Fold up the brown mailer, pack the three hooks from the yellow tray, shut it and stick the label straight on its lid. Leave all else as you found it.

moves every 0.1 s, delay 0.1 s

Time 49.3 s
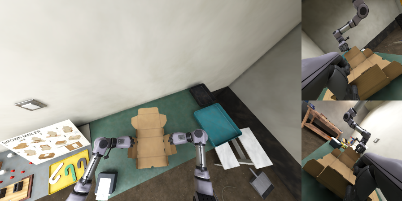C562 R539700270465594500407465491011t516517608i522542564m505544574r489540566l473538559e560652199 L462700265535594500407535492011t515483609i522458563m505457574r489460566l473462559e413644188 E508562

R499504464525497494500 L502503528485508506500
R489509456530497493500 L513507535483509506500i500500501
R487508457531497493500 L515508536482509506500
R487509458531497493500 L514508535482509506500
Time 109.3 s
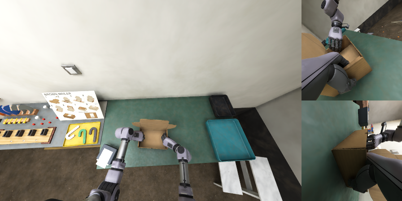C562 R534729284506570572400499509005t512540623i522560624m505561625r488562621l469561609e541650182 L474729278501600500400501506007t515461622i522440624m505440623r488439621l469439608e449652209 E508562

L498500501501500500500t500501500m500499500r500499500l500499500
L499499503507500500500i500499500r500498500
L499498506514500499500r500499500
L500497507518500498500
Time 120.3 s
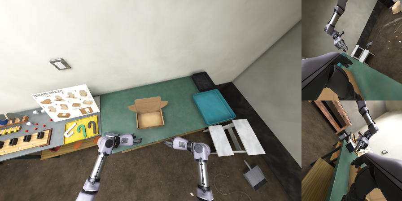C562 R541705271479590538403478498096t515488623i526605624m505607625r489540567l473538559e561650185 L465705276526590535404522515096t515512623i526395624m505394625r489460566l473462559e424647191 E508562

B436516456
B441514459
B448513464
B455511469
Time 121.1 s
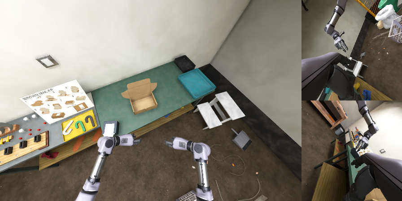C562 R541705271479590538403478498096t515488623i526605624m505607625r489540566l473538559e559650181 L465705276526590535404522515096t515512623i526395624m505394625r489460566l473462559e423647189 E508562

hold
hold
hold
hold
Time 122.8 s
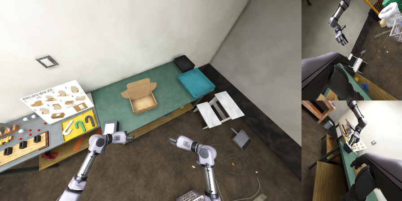C562 R547695272481591537407471524082t515500624i525595626m505599625r489540566l473538559e568647173 L450701280522592533403522505082t515500625i525406626m505401625r489460566l473462559e402641192 E508562

R523461505493528509500t500511500i499489500m500489500 L438485517495489501500t500490500i499510500m500511500
R522461505493528509500t500511500i499489500m500489500 L439485517496489501500t500489500i499510500m500511500
R523461505493529509500t500511500i499489500m500489500 L439485516495490501500t500490500i499510500m500511500
R523461505493529509500t500510500i499489500m500489500 L438484517495490501500t500491500i499510500m500511500
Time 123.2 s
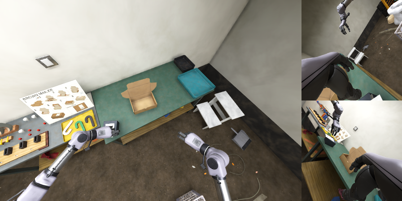C562 R556679274483593533428466560056t515513624i524582626m505586625r489540566l473538559e580640165 L425695287518594529403521489057t515488625i524418626m505415625r489460566l473462559e375622201 E508562

R521464505494526508500t500508500i500495500m500489500 L441483516495490502500t500498500i500505500m500507500
R514477503496517505500t500502500i500495500m500495500 L441482516494489502500t500498500i500504500m500505500
R506491501t500502500i500497500m500495500 L440481516493489502500t500500499m500501500
Rt499500500m500499500 L440480516493489502500t500493499i500505499m500503499r500500499l500500499
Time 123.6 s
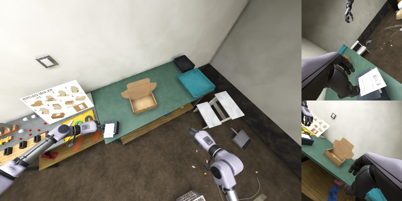C562 R564665276484594531457466584035t515522624i523572626m505573625r489540566l473538559e587635161 L396687294511597523406517471040t515481625i523427626m505426625r489460566l473462559e358593216 E508562

Rt500507499i500496499m500496499r500500498l500500499 L441478515493490502500t500499500i500500499m500502500r500499500l500500501
Rt500501500i500499500m500498500r500500499l500500501 L441478514493490502500t500499500i500501500l500500501
Rt500503500i500498500m500498500l500501500 L442478514493490502500t500501500i500498500r500500501l500500501
Rt500498500i500501500r500500501l500500501 L441477515492489502500
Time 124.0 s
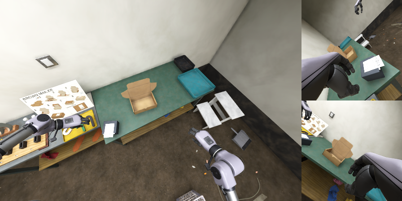C562 R565665276484594531457465584028t515526624i522568625m505570625r489540565l473537559e587635161 L371679300505599514411511456035t515479624i523429625m505428625r489459566l473463560e356582224 E508562

Rt500499500i500501500 L443477514492489502500i500499500
L441477514492489503500
L446479513492490503500
L466488509
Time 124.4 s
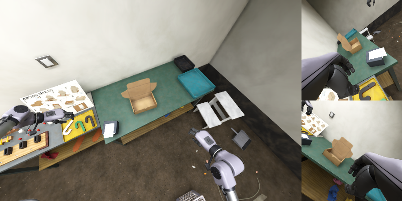C562 R565665276484594531457465584030t515525624i522569625m505569625r489540566l473538560e587635161 L350670305502600505417504444036t515478624i523428625m505428625r489460566l473463560e357586226 E508562

L488496503498498501500
L499501500
hold
hold
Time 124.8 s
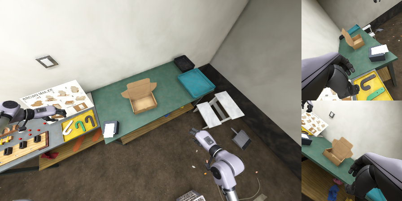C562 R565665276484594531457466584030t515525624i522569625m505569625r489540566l473538560e587635161 L341667307500600500421500439036t515479624i523428625m505428625r489460566l473463560e359591230 E508562

hold
hold
R500501500 L500502500
R500506500e499507500 L500506500e500506500
R500513500e499514500 L500513500e500513500
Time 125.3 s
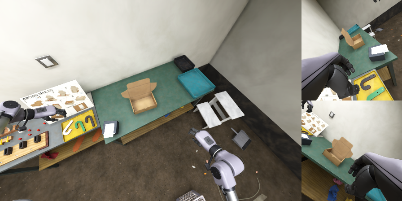C562 R565665276484594531457466584030t515525624i522569625m505569625r489540566l473538560e587635161 L341667307500600500421500439036t515479624i523428625m505428625r489460566l473463560e359592230 E508562

R500520500e499520500 L500520500e500520500
R500524500e497523500 L500525500e501525501
R500526500e496524500 L500526500e502527501
R500524500e498523500 L500524500e501524500
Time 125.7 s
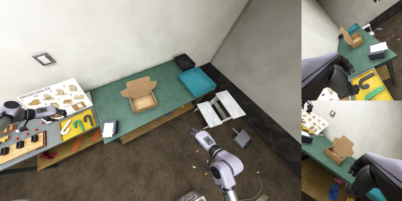C562 R565666276485594531457466584030t515525624i522569625m505569625r489540566l473538560e586635161 L341668307500600500421500439036t515479624i523428625m505428625r489460566l473463560e359592230 E508562

R500521500e500522500 L500521500e500521500
R500521500e500522500 L500521500e500521500
R500521500e500522500 L500521500e500522500
R500521500e500521500 L500521500e500522500
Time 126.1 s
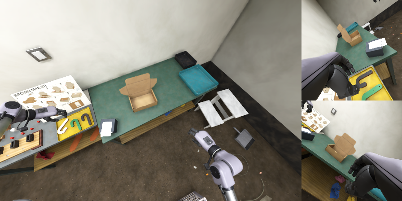C562 R564667276484594531457466584030t515525624i522569625m505569625r489540566l473538560e586635161 L341668306500600500420500439036t515479624i523428625m505428625r489460566l473463560e359593230 E508562

R500521500e500521500 L500522500e500522500
R500521500e500521500 L500521500e500521500
R500521500e499521500 L500521500e500521500
R500521500e499521500 L500521500e500521500
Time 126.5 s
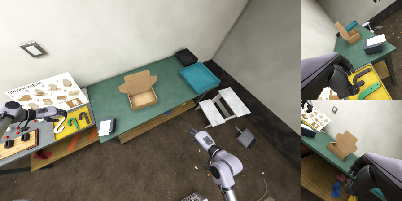C562 R564667276484594531457466584030t515525624i522569625m505569625r489540566l473538560e585637161 L341668307500600500420500439036t515479624i523428625m505428625r489460566l473463560e360594230 E508562

R500519500e501520500 L500519500e499519500
R501519500e501521500 L500519500e499519500
R500517500e503520500 L500517500e498517499
R500511500e504516500 L500511500e497511499
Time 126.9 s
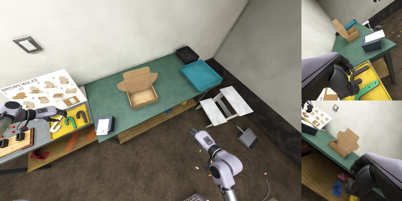C562 R565667276485594531458466584030t515525624i522569625m505569625r489540566l473538560e586636161 L341668306500600500420500439036t515479624i523428625m505428625r489460566l473463560e359594230 E508562

R500505500 L500504500
hold
hold
hold
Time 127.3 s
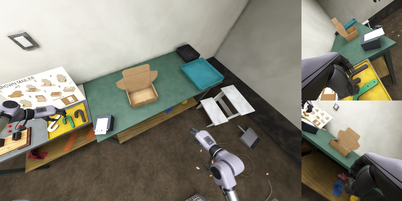C562 R565665276484594531457466584030t515525624i522569625m505569625r489540566l473538560e587635161 L341666307500600500420500439036t515479624i523428625m505428625r489460566l473463560e359591229 E508562

L500501500
L499506501
L498526501
L498546502
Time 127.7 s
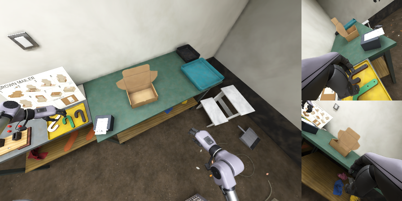C562 R564665276484594531457466584030t515525624i522569625m505569625r489540566l473538560e587635161 L341667307500600500420500439036t515479624i523428625m505428625r489460566l473463560e359592230 E508562

L500552502499500500500
L500547502
L499537501
L499530500
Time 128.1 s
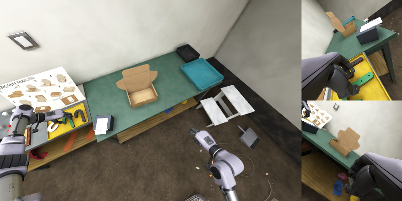C562 R565665276485594531457466584030t515525624i522569625m505569625r489540566l473538560e587635161 L340688307501600500421500439036t515479624i523428625m505428625r489460566l473463560e372609245 E508562

L502518500
L503507501e508497517
Le503498507
hold
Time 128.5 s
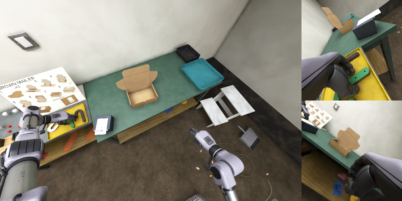C562 R565665276484594531457466584030t515525624i522569625m505569625r489540566l473538560e587635161 L341694307500600500421500439036t515479624i523428625m505428625r489460566l473463560e377608254 E508562

hold
hold
Lm500501500
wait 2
Lt500497500i500503500m500503500
Lt500496500i500505500m500505500
Lt500496500m500505500
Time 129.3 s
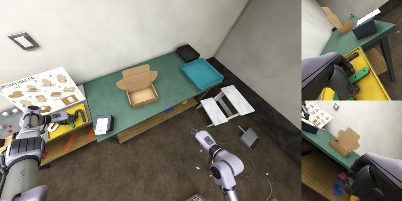C562 R565665276484594531457466584030t515525624i522569625m505569625r489540566l473538560e587635161 L341694307500600500421500439035t515478624i523428625m505429625r489460566l473463560e377608254 E508562

Lt500496500i500505500m500505500
Lt500497500i500505500m500505500
Lt500497500i500505500m500505500
Lt500497500i499506500m500505500
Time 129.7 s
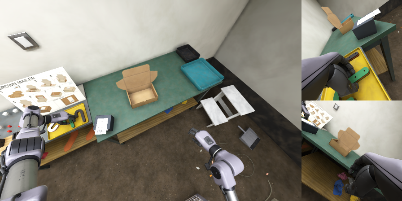C562 R565665276484594531457466584030t515525624i522569625m505569625r489540566l473538560e587635161 L341694307500600500421500439023t515473624i522434625m505436625r489460566l473463560e377608254 E508562

Lt500496500i499506500m500505500
Lt500501500i499506500m500500499
Lt500499500i500502500m500501500
Lt501490498i500504498m500505498r500500498l500500498
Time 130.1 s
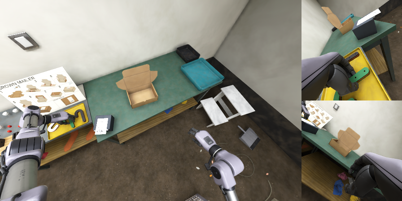C562 R565665276484594531457465584030t515525624i522569625m505569625r489540566l473538560e587635161 L341694307500600500421500439019t515473625i522440626m505439625r489460566l473463560e377608254 E508562

Lt502480495i499508497m500509497r500500497
Lt502476492i499511496m500511495l500500497
Li499511496r500500497
Lt502477492i499513496m500512495r500500497l500500498
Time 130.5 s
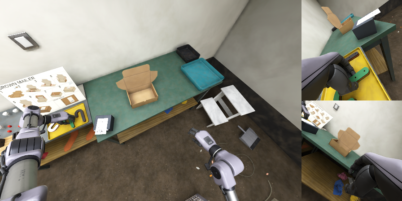C562 R564665276484594531457466584030t515525624i522569625m505569625r489540566l473538560e587635161 L340694307500600500421500439016t515470624i522440626m505440625r489460564l473462558e377608254 E508562

Ll500500498
Lr500500497l500500498
hold
Lr500499497l500500498
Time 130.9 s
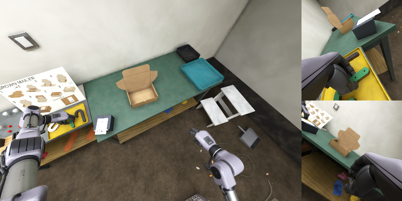C562 R565665276484594531457465584030t515525624i522569625m505569625r489540566l473538560e587635161 L341694307500600500421500439015t515471624i522440626m505441625r489460560l473462555e377608254 E508562

hold
hold
L498492500r500499498l500499498e489507475
L499482500e481506459
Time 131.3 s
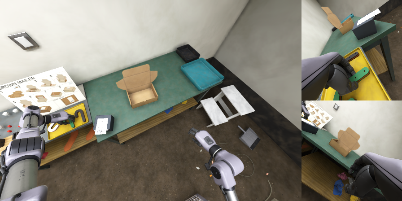C562 R565665276484594531457465584030t515525624i522569625m505569625r489540566l473538560e587635161 L340694307500600500421500439015t515471624i522440626m505441625r488459558l473462553e377608254 E508562

L501476498
L501475500
L502474502r500499499l500499499
L507464504
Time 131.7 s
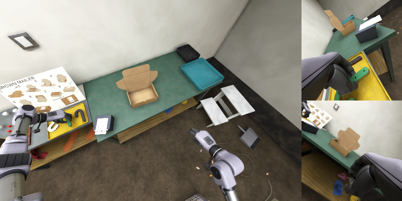C562 R565665276484594531457465584030t515525624i522569625m505569625r489540566l473538560e587635161 L341683307500600499421499439015t515470624i522440626m505440626r488458556l473461552e368607237 E508562

L518460507501498500500
L538473515501496500500
L558489522501494499500
L568499526501493499500
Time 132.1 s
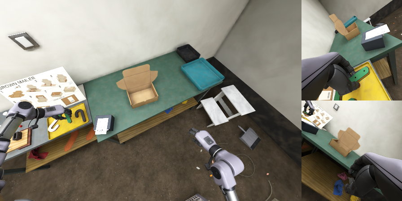C562 R564665276484594531457466584030t515525624i522569625m505569625r489540566l473538560e587635161 L355672313499600500424499436015t515470624i522440626m505441626r488457555l472461551e361597228 E508562

L568500526501493499500
L565500526501493499500
L566499527502493499500
L566499527502493500500
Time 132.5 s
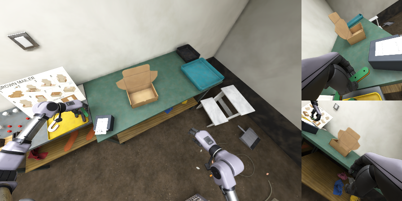C562 R564665276485594531457466584030t515525624i522569625m505569625r489540566l473538560e587635161 L379672322500600500429500429015t515470624i522440626m505441626r488457555l472461551e364605227 E508562

L566500527501493500500
L566500527501493500500
L565500526501493500500
L565500526501493501500
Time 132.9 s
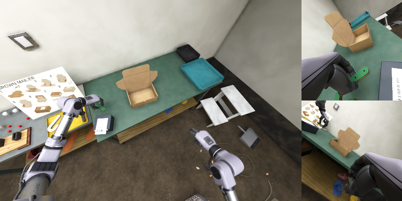C562 R565665276485594531457466584030t515525624i522569625m505569625r489540566l473538560e587635161 L406672333500600502437502423015t515470624i522440626m505441626r488457555l472461551e383628233 E508562

L565500526501493501500
L565500526501493501500
L566500527501493500500
L566499528500492500500
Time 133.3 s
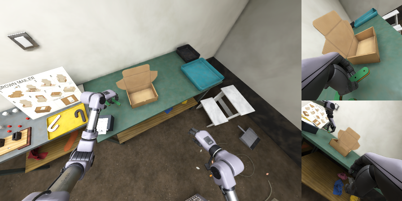C562 R565665276485594531457466584030t515525624i522569625m505569625r489540566l473538560e586635161 L436672345500600503446503416015t515470624i522440626m505441626r488457555l472461551e423643247 E508562

L565499528500492500500
L565499528500491501500
L563500528499490501500
L563499530498489500500
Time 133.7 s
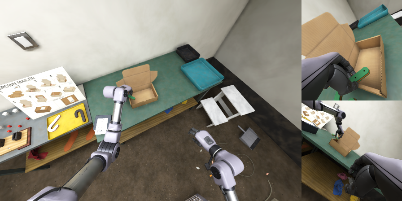C562 R565665276485594531457466584030t515525624i522569625m505569625r489540566l473538560e587635161 L459671355500600502456502410015t515470624i522440626m505441626r488457555l472461551e445641254 E508562

L558498529498489499500
L534498518500493500500
L511500506
hold
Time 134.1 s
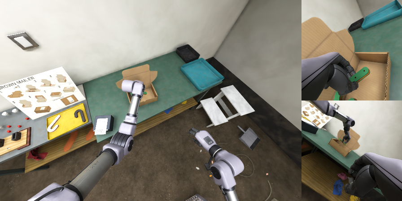C562 R565665276485594531457466584030t515525624i522569625m505569625r489540566l473538560e587635161 L478671365500600500467500406015t515470624i522440626m505441626r488457555l472461551e464632263 E508562

hold
hold
hold
hold
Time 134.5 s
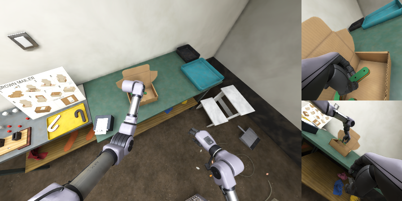C562 R565665276484594531457466584030t515525624i522569625m505569625r489540566l473538560e587635161 L478671364500600500467500406015t515470624i522440626m505441626r488457555l472461551e464632262 E508562

hold
L500500500
hold
L499500501
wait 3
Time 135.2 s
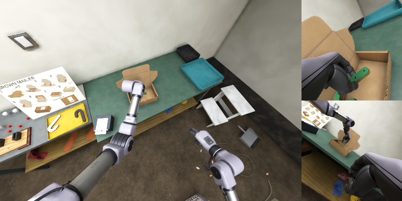C562 R565665276484594531457466584030t515525624i522569625m505569625r489540566l473538560e587635161 L478671365500600500467500406015t515470624i522440626m505441626r488457555l472461551e464632263 E508562

L500503500
L500519500
L500536500
L500544499
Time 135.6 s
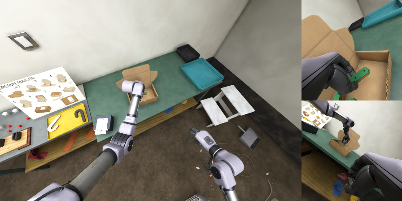C562 R565665276484594531457465584030t515525624i522569625m505569625r489540566l473538560e587635161 L478674365500600501467500406015t515470624i522440626m505440626r488457555l472461551e463632262 E508562

L500542500
L500533500500500500500
L500523500
L500512500
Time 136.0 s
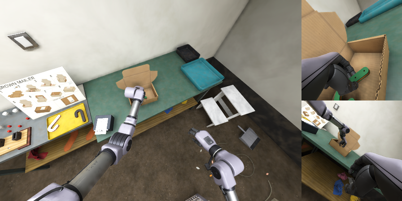C562 R565665276484594531457466584030t515525624i522569625m505569625r489540566l473538560e587635161 L478690365500600500467500406015t515470624i522440626m505440626r488457555l472461551e462633263 E508562

hold
hold
hold
hold
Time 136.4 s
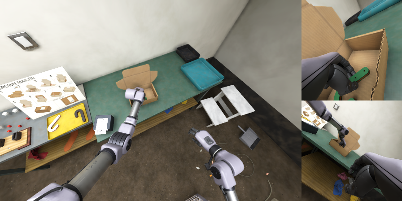C562 R565665276484594531457466584030t515525624i522569625m505569625r489540566l473538560e587635161 L478694365500600500467500406015t515470624i522440626m505441626r488457555l472461551e461632263 E508562

L500500500t501488497i500506498m500506497
Lt501500500i500501500m500501500
Lt500501500i500499500m500499500
hold
Lt500500499i500499500m500499500
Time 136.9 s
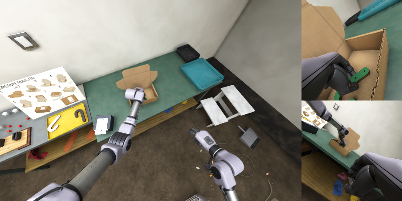C562 R565665276484594531457466584030t515525624i522569625m505569625r489540566l473538560e587635161 L478694365500600500467500406018t515473625i522440626m505440626r488457555l472461551e461632263 E508562

Li500499500m500499500
Lt500504500i501495500m500494500r500500501
Lt500508500i501490499m500491499r500502505l500501504
Li501490499m500491499r500503506l501502505
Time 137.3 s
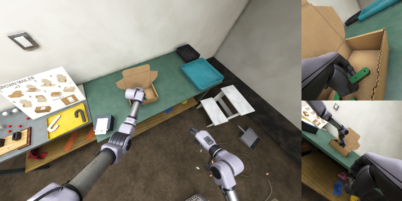C562 R565665276484594531457466584030t515525624i522569625m505569625r489540566l473538560e587635161 L478694365500600500467500406024t515475624i522436626m505436626r488457556l472461551e461632263 E508562

Lt500503500r500503507l501502505
Lt500499500i500498500r500501506l500501505
hold
hold
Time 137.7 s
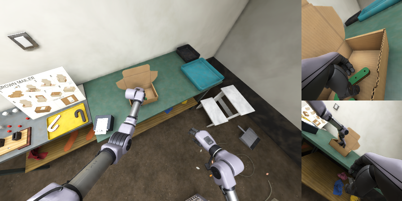C562 R565665276484594531457466584030t515525624i522569625m505569625r489540566l473538560e587635161 L478694365500600500467500406037t515480624i523428625m505429625r489461563l473463557e461632263 E508562

hold
Lr500500501
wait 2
L500472500
L498446499500499500500
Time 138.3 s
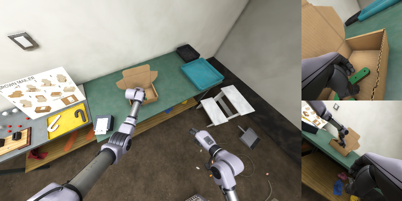C562 R565665276484594531457466584030t515525624i522569625m505569625r489540566l473538560e587635161 L478693364500600500467500406035t515478624i523428625m505428625r489460566l473463559e461632263 E508562

L487439493500496500500
L473453484499493500500
L456472473499488500500
L445488466499485500500
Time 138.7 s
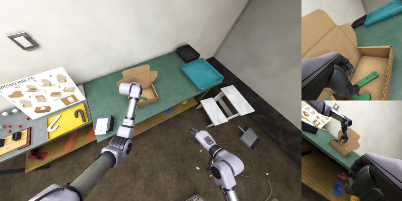C562 R565665276484594531457466584030t515525624i522569625m505569625r489540566l473538560e587635161 L468670359500600501476501403035t515478624i523428625m505428625r489460566l473463559e460637257 E508562

L438497464499483500500
L436498466500482500500
L435498470500482500500
L433498472499482500500
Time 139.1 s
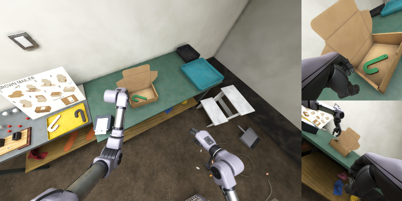C562 R565665276484594531457465584030t515525624i522569625m505569625r489540566l473538560e587635161 L442669345501600501501501400035t515478624i523428625m505428625r489460566l473463559e444646244 E508562

L433498475499483501500
L434498478500483501500
L432499478500482500500
L431500479499482500500
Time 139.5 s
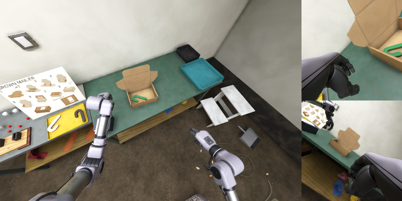C562 R565665276484594531457465584030t515525624i522569625m505569625r489540566l473538560e587635161 L415668336500600501525501403035t515478624i523428625m505428625r489460566l473463559e419647235 E508562

L430499481499482500500
L431499482500483500500
L432499482500483501500
L431500482500482501500
